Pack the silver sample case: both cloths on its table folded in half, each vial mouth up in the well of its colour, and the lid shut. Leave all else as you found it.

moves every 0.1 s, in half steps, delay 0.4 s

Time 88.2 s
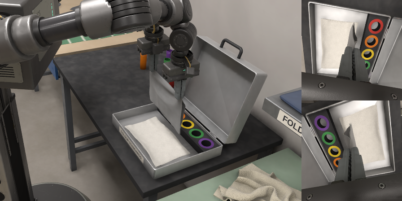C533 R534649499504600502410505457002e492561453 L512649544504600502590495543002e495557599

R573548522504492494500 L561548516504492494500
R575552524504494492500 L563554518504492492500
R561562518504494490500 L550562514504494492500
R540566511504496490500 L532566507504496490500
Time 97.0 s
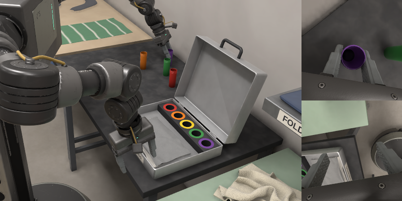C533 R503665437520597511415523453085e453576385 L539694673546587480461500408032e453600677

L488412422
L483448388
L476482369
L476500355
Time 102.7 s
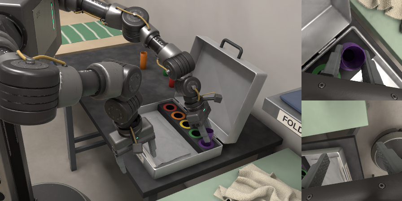C533 R503665437520597511415523453085e453576385 L566694503545587479458500409032e494610558

hold
L500498502
L494474504
L488440510
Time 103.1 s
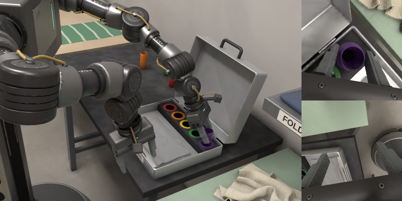C533 R503665437520597511415523453085e453576385 L566694503545587479458500409046e494610558

L473424537
L456432571
L443454602
L439478616500498500520
L438494622
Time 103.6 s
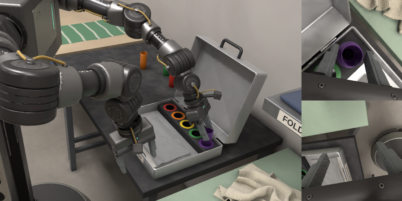C533 R503665437520597511415523453085e453576385 L565687504545587479458500409046e498602566

L436498622
L434500624
L434500626500498502500
L436500626
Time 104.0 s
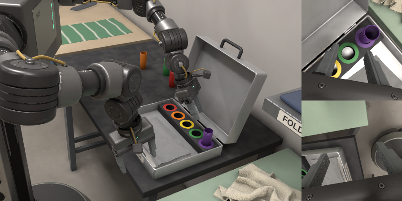C533 R503665437520597511415523453085e453576385 L554679524546586480459500409059e503593594

L440500626
L446502626
L450502630500498502500
L460502633e430494624
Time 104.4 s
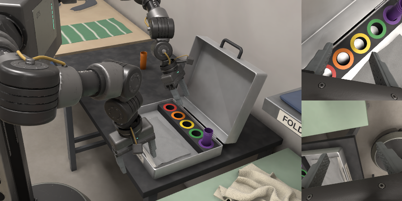C533 R503665437520597511415523453085e453576385 L541678548546586480460500408066e499592620

L470500635
L480502637500498500500
L490502636
L500502636
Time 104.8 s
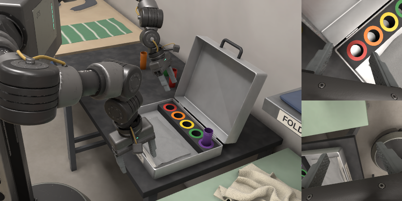C533 R503665437520597511415523453085e453576385 L531678572546586480461500408066e487591645

L510502636500498500500
L518504638e418500559
L522504633
L524502633500498500500
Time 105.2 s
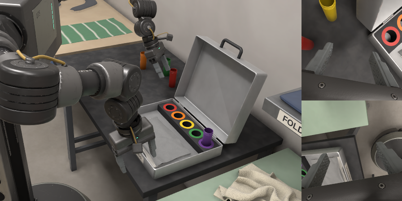C533 R503665437520597511415523453085e453576385 L528678599546586480461500408066e469592666

L524504627
L521514609
L515524584502498500500
L510522550
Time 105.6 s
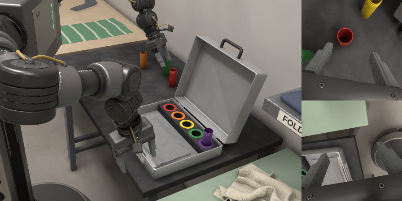C533 R503665437520597511415523453085e453576385 L531679626546586481462500407066e454593677

L505512522
hold
hold
hold
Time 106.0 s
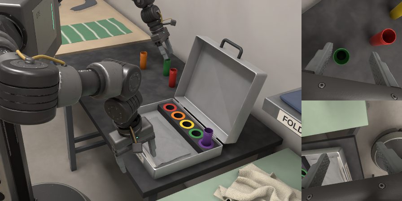C533 R503665437520597511415523453085e453576385 L535682646546587481463500407066e450595679

L498528496500500500486
L496556494e516516492
L496568494
L498556496
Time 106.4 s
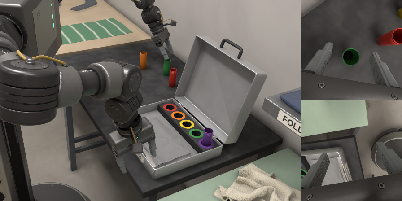C533 R503665437520597511415523453085e453576385 L535683647547587482463500407066e450595679

L498536498
L498512500500500500460
L500500500500500500460
L500498500500500500462
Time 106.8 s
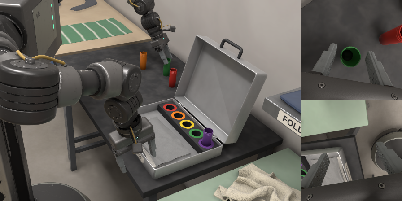C533 R503665437520597511415523453085e453576385 L535693647546587482463500407052e453599677

hold
L500500500
hold
hold
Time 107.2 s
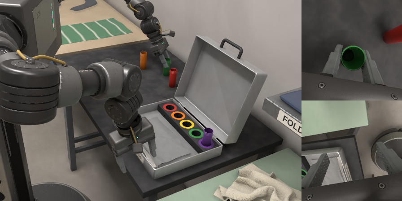C533 R503665437520597511415523453085e453576385 L535696646546587482463500407033e454600676

hold
L498494500
L500462498
L500426490
L495406462
L486414428
L481440393
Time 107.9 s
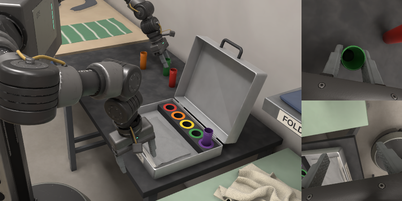C533 R503665437520597511415523453085e453576385 L535695646546587482463500407033e453599677

Re500502500 L478472369e545482475
L476492357e563486460
L478496355e576490448
L482496354e590492433
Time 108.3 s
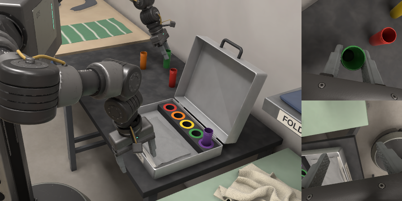C533 R503665437520597511415523453085e453576385 L533679637547587482464500407033e452593678

L490496356e600492417
L500496354e603488399
L510500358e599492387
L524500359500502500500e594492375
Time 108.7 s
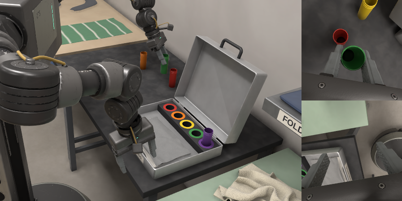C533 R503665437520597511415522453085e453576385 L529676610547587482463500407033e467591668

L534500361e584492367
L544498363
L552498366
L560500370
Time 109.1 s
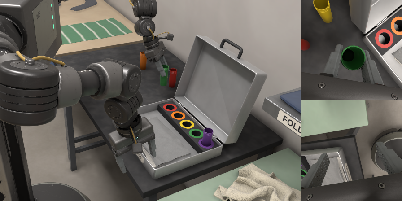C533 R503665437520597511415523453085e453576385 L529676582546587482463500407033e486589646

L566500372
L568500376
L568500376
L564506382e508516368
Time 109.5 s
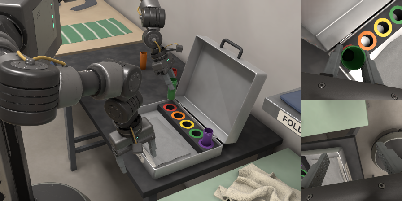C533 R503665437520597511415523453085e453576385 L538676555546587482463500407033e499590620

L557514396e500522380
Re500502500 L540530429e493530412
L523542463
L512532490
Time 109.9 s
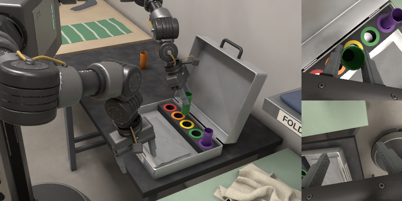C533 R503665437520597511415523453085e453576385 L552676529546587482463500407033e503593593

hold
hold
hold
hold
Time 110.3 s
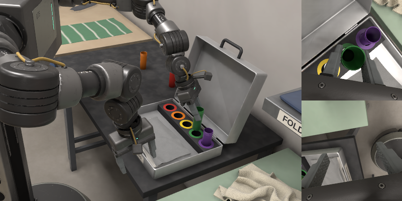C533 R503665437520597511415523453085e453576385 L559683516546587482463500407033e501599580

L498502500
L498506502
L498510502
L498512502
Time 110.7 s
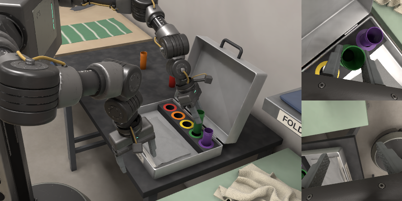C533 R503665437520597511415523453085e453576385 L559683516546587481463500407033e501599580

L498512500
L500512500
L500512500
L500512502
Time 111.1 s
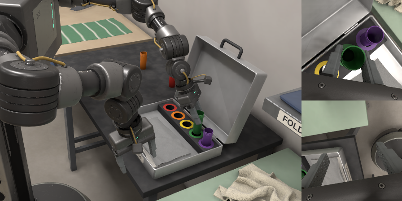C533 R503665437520597511415523453085e453576385 L559685517546587481463500407033e501600580

L500512502
L500512500
L500512500
L500512500
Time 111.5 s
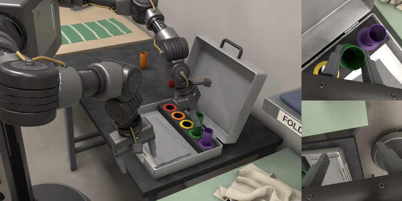C533 R503665437520597511415523453085e453576385 L558687517546587481463500407033e501602580

L500512500
L498512500
L498510500
L500512500
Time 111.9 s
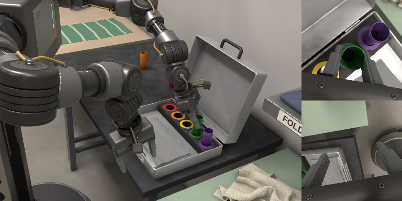C533 R503665437520597511415523453085e453576385 L559690517546587481463500407033e501603580

L500512500
L500510500
hold
hold
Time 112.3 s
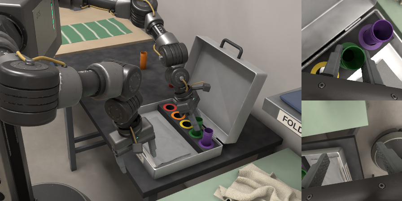C533 R503665437520597511415523453085e453576385 L558692517546587481463500407033e501605579

hold
L498500500500500500513
hold
hold
